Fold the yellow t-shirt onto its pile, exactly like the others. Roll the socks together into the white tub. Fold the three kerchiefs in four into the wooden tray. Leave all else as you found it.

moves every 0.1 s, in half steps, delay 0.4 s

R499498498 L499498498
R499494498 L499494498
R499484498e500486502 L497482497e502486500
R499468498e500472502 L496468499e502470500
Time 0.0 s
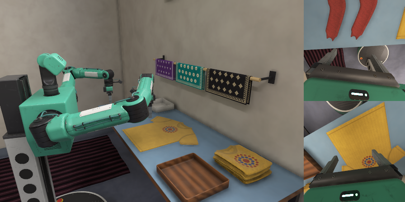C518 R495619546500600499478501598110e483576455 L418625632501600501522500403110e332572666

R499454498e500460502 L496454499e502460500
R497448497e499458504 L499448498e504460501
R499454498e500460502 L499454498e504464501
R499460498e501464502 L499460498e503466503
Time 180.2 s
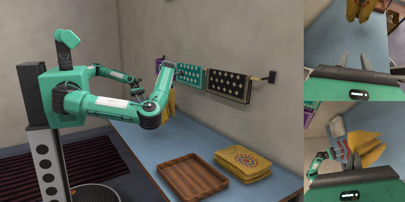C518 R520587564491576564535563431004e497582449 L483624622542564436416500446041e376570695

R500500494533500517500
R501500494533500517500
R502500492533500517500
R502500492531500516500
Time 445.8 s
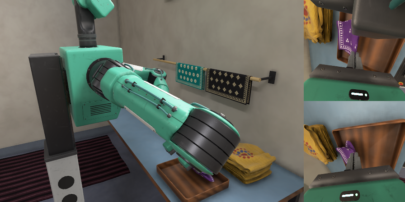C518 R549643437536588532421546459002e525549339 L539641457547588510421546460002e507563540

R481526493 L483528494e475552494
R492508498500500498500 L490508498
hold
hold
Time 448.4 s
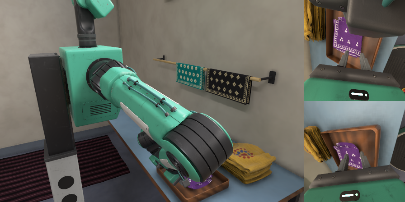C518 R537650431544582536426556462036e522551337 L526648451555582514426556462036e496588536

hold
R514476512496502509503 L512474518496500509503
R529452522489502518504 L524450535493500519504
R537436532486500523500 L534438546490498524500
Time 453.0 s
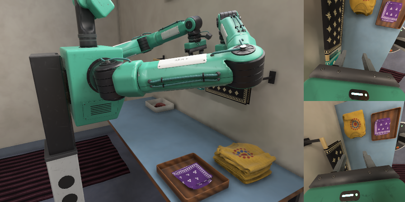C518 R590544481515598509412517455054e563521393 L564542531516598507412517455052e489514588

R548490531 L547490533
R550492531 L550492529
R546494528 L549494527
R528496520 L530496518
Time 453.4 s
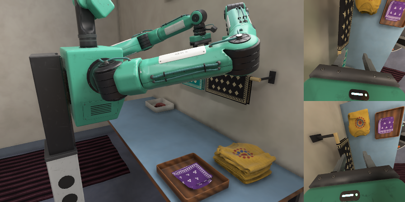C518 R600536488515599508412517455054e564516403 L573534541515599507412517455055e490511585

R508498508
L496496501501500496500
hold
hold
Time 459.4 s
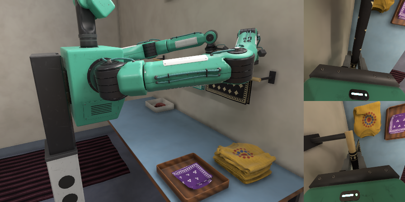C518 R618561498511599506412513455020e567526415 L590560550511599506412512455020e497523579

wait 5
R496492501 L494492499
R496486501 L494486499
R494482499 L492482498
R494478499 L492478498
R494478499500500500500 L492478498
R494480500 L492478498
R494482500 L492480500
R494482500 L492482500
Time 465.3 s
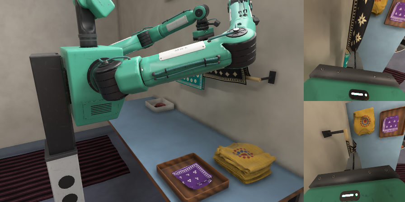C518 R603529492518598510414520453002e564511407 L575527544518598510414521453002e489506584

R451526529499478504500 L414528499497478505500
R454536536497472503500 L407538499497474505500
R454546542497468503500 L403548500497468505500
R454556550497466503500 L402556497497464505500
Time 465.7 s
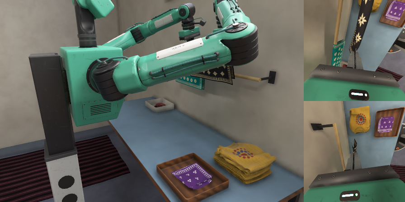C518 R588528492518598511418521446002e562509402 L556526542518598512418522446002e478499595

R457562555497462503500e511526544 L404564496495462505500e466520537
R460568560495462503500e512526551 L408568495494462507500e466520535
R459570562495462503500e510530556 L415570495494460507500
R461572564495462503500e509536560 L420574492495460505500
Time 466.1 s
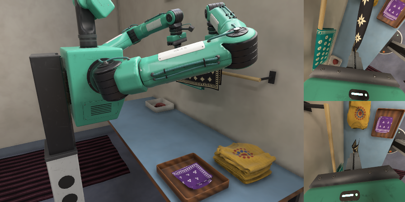C518 R579536499513598513429518432002e564513406 L538534542514598513429519432002e470501603

R464570561495462503500e507536562 L428570492495462503500
R466566559495464503500e504534565 L436566492495466505500
R467564558496468501500e501532560 L444564492495468503500
R467562556498470501500e499532562 L451564491495468503500
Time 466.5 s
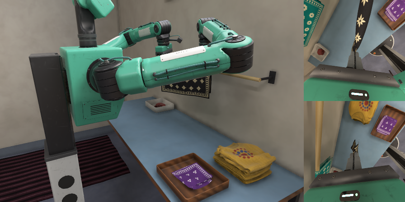C518 R571550512507599512450514414002e566518415 L519548541507599512450514414002e462505611

R468564554498468501500e497534561 L453564490495468503500
R468564554498468501500e494534563 L457564491496470501500
R466566553496470499500e490532562 L459566490496470501500e494548517
R464566553496470499500e488534563 L461568490496470501500e497558514
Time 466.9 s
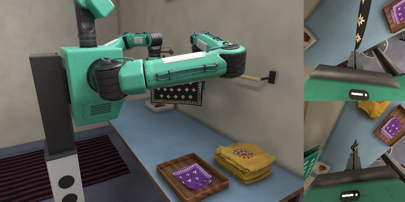C518 R564565525503600509474510404002e567525428 L506563540503599510474511404002e458511615

R464568553496470499500 L466568489496470501500
R466570551498470500500e482550561 L469568490496470499500e497528505
R467572549498472500500 L474572489496470499500e496550509
R467572549498472500500 L478572490498470500500e498560508
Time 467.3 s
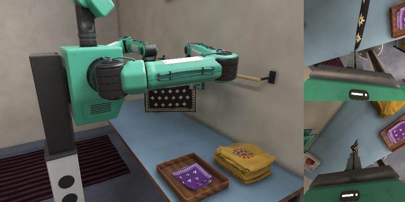C518 R558577535500600507494507400002e566531441 L498575538501600508493508401002e457518618

R466574551496470499500 L482574491498472500500e498558508
R469576550496470499500 L485574492496472499500
R469576550499472498500 L487578493496472499500
R472574544499474498500 L491574494498474500500
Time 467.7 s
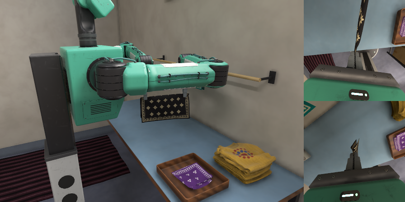C518 R550594548499600504518504402002e562541454 L491593537500600504518504402002e456528620

R483544527500482498500 L497546495499484498500
R494514507
L499498496500498500500
hold
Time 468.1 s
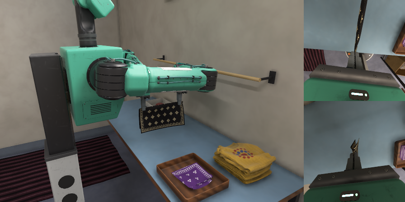C518 R543611559499600500538501408002e556549467 L488609535499600501539501408002e456540620

hold
L499500498
hold
hold
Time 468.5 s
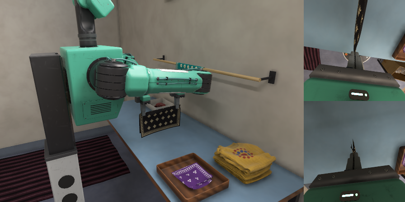C518 R541617563500600500546500411002e553552471 L488615535500600500545500411002e455545620

R499498496
hold
hold
L499498498
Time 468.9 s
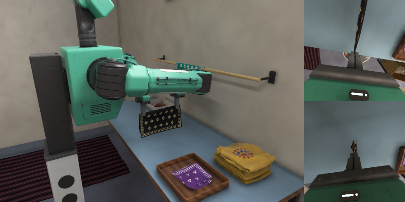C518 R541617563500600500546500411002e553552471 L488615535500600500546500411002e455545620

hold
hold
hold
hold
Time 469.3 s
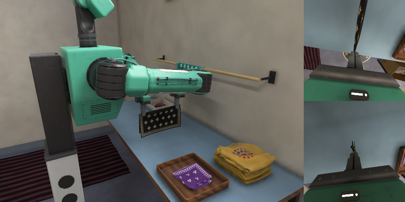C518 R541617563500600500546500411002e553552471 L488615535500600500546500411002e455545620

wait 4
R498522500509500504500 L498522500509500504500
R498544500516500508500 L498546501516500508500
R500552498520500511500 L499552498520500509500e551518470
R501544496518500509500 L499544496518502509500e547518469
R500534492516500508500 L501532494516502508500e546514466
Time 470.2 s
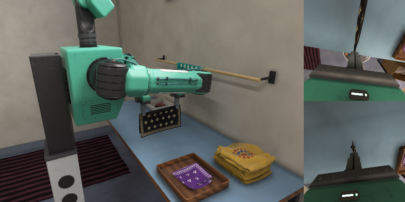C518 R541617563500600500546500411002e553552471 L488615535500600500546500411002e455545620

R503524486515500506500 L503526488515500508500e543516468
R507518479513500505500 L507520479513500505500
R513518472511500505500e513516458 L511518472511500505500
R514518469511500507500e512518452 L514518469511500505500
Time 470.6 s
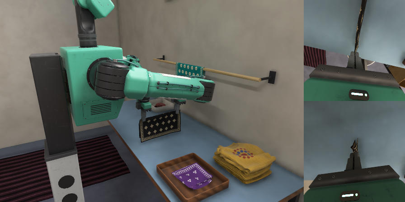C518 R541626563494599512545514412002e555560465 L488625535494599512545514412002e465549615

R515520467511500507500e510522451 L515520467511500505500
R515524465513500507500e509524449 L515526465513500505500
R517530465515500508500 L515530465513500505500
R518536463515500508500 L518536463515500508500
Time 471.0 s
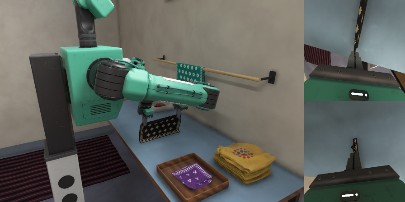C518 R542631560490597521544523413002e557565456 L489629532489597521544523413002e474552607

R518540463515500506500 L518538463515500508500
R516540463515500506500 L518540463515500506500
R515540465515500508500 L515540465513500505500
R515538467513500507500 L514538469511500505500
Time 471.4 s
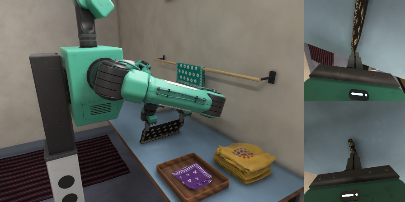C518 R546637552484594530543534416002e559570445 L493635525485594530543534416002e485557595

R514538469511500505500 L512538470511500505500
R513536472511500505500 L511536472511502505500
R513534474511500505500 L511536472509502504500e518522445
R510534476509502504500 L512534476509500504500
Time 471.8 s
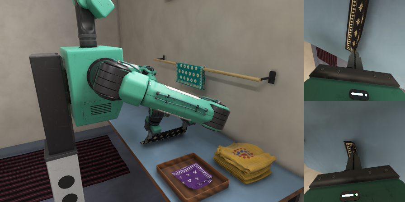C518 R550644546480590538541543420002e559577432 L497643518480590539541544420002e493564581

R508532477507500504500 L510532478507500504500
R503520486505500503500 L505520487504500501500
hold
R498498501
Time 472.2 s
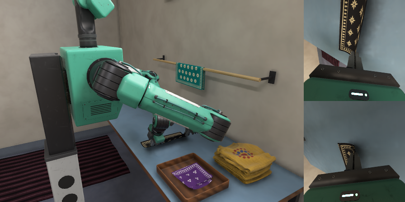C518 R554654539476585547539553424002e557583424 L500652511476585547539553424002e497570570

hold
hold
hold
L500500500
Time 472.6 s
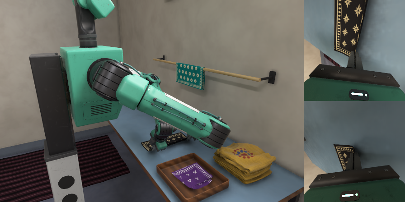C518 R555658535474583550537556426002e555587420 L502657508474583550538556426002e498573563

L500500500
hold
hold
hold
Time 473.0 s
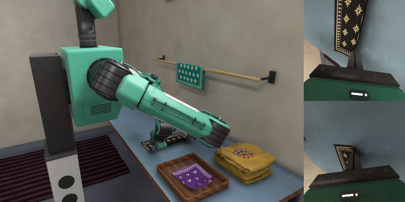C518 R555658535474583550537556426002e555587420 L502657508475583550538556426002e498573564

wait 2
R498498501500500498510 L498496500500500500508
R498496500500500500519 L498494500500500500519
R498492500500500500500 L498492500
R498490500500500500509 L498492501500500500509
R496492501 L498492501
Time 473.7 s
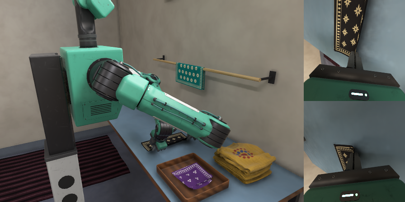C518 R555658535474583550537556426004e555587420 L502657508475583550538556426006e498573563

R498492500500500500503 L498492500500500500503
R503490488 L505490489
R510486478500500500504e506486483 L510488478500500500504
R511486472 L512486470
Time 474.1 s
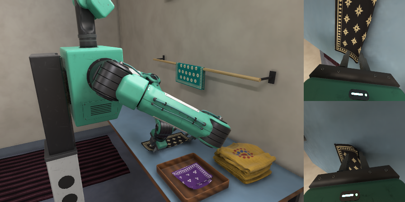C518 R555657535474583550538556426030e555586420 L502656508475583550538556426030e498573564

R511486472500500500503 L512486470500500500503
R511486472 L513486472
R513486474 L512486476
R506490485 L506492485
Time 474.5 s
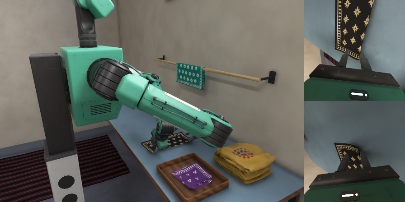C518 R557655532474583550537556426037e556585418 L504654505474583550538556426037e499572562

hold
hold
hold
hold
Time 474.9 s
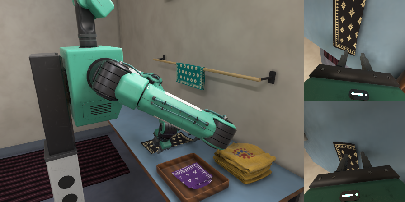C518 R559653527474583550537556426040e557583412 L506651499474583550538556426040e501572557

R498498500
hold
R498500500
hold
hold
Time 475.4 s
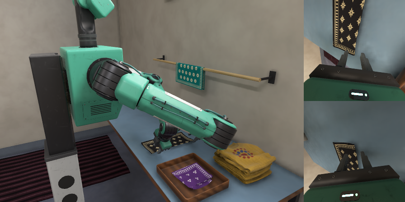C518 R560653527474583550537556426040e557582411 L507651499474583550538556426040e501572556

hold
R499482489492512498503 L493482519495512497503
R500468477486524497504 L491468537487526495504
R498462475482530497500 L490462547483530496500e492452570
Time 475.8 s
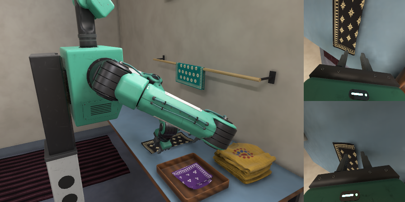C518 R560653526474583550537556426040e557583411 L507651499474583550538556426040e501572556

R494466474482530499500 L489466545483530496506e488452569
R494466476482530497500 L493466544483530496500
R494468476482530497504 L494468540483530496500
R490470481482528497500 L494472540483530496500
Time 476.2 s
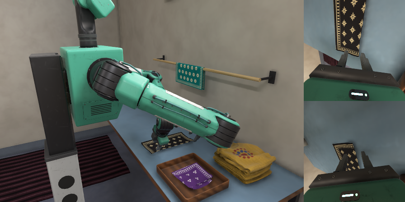C518 R560649523481586547529551419044e558579409 L506647503482586547530551419040e501568562

R487474484482528499500 L494476538483530496504
R485478488482530499500 L497478536483532496500
R484484490482530499503 L497482534485532494500
R483486494485530502500 L498486532486532497500
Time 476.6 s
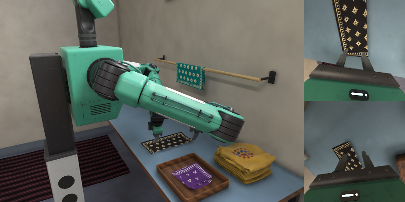C518 R559642518491592539511540409048e560573406 L505640512495592539512539409046e497559576

R483488496490532506500 L500488531487532501500
R480488497494534507500 L503488530489534503500e469468542
R478490496494534509503 L505488530491534504504
R476490496494532509500 L507490529491534504500
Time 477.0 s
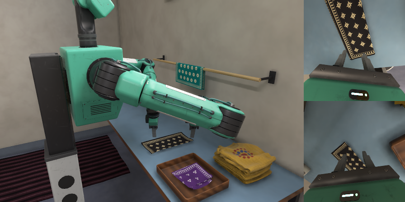C518 R557638516498596530493529405051e561571408 L505637519505596529494529405050e490552590

R474490495494532509500e501500513 L509490529489534501500
R472490497492534506500 L511492530489534501500
R470490496492534506500 L513492530489534501500
R468492498494534509500 L513492528489534503500
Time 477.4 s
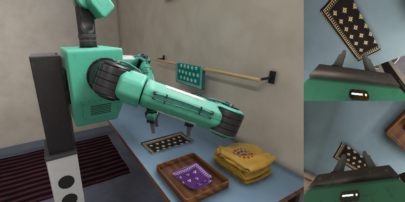C518 R553636515499597524466522409054e562571410 L506634526509598518467520408054e483545599

R468494498494534509504 L516492527489534503504
R465494499494532509500 L519494523491534502500
R463494499494532509500 L519496523491534502500e477482519
R463494501492534506500 L521494524489534501500
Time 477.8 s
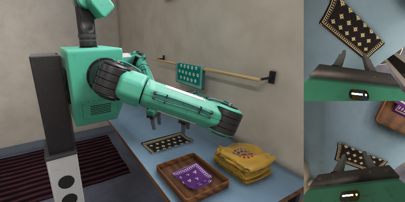C518 R548635514500598519446516417054e562572413 L508633532511599509447514416054e475541607

R460496502492534506500 L523494522489534501500
R458498504494534509500 L526498521489534503500
R462496505494532509500 L524498519491532502503
R474498504497520505503 L516498510494520500500
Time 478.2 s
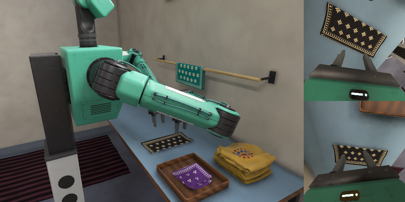C518 R541634514497599515427508432058e561574415 L512632537510600500427507432058e469537613

L503498503498508500500
hold
hold
L499498498
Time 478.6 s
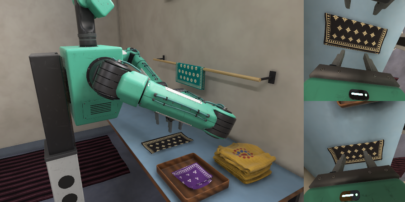C518 R533633515495599511412501452058e559577420 L517631542506599490413501451061e465535615

hold
hold
hold
R499498498
hold
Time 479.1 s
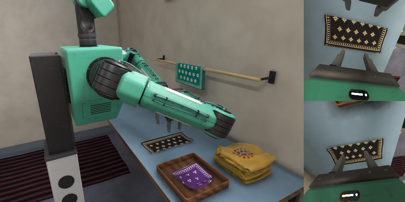C518 R532633516494599511411500455061e559578420 L518631543506599489411500454061e464536616

R499498498 L497498497
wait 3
R494536507 L500536494
R490574516 L503574488e528544480
R487586517e482540520 L503586488
R490572514 L502574490
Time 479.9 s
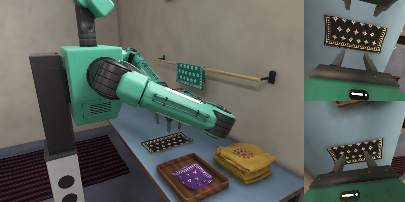C518 R532633515494599511411500455061e559578420 L518631542506599489411500454061e464536616

R491558510 L498558491
R490550506 L496550493
R498536501 L499536498
R498528500 L499528498
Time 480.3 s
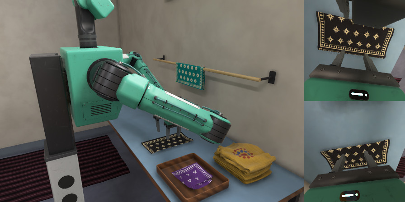C518 R530647518494599511411500455061e557584423 L519645541506599489411500454061e468542613

R500520500 L500520498
R498516500 L499516498
R498512500 L498512500
R498510500 L498510500
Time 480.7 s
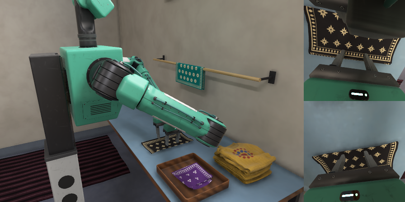C518 R529656520494599511411500455061e554588425 L519655540506599489411500454061e470550610

R498506500500500500497 L498508500
R499504498 L498504500500500500497
L498502500500500500496
hold
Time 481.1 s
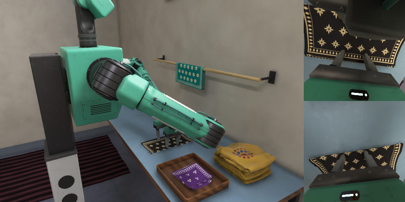C518 R529660520494599511411500454061e553590425 L519659539506599489411500454061e471553610

L498502500500500502503
hold
R499504498500500500503
hold
